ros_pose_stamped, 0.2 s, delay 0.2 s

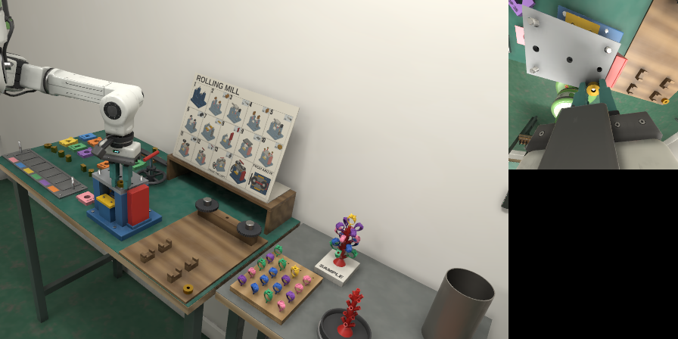R 642 50 159, 0 2 -100, 60 -80 -1, 23. Base. Camera 179 -851 741, 66 59 -46, 71 -70 12
pose: {position: {x: 0.6415, y: 0.0500, z: 0.1591}, orientation: {x: -0.948, y: -0.319, z: -0.006, w: 0.009}}
gripper: {position: 0.0234}
base: {forward: 0.0000, left: 0.0000, turn_left: 0.000}

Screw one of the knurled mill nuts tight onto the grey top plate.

pose: {position: {x: 0.6418, y: 0.0500, z: 0.1578}, orientation: {x: -0.991, y: 0.134, z: 0.003, w: 0.014}}
gripper: {position: 0.0000}
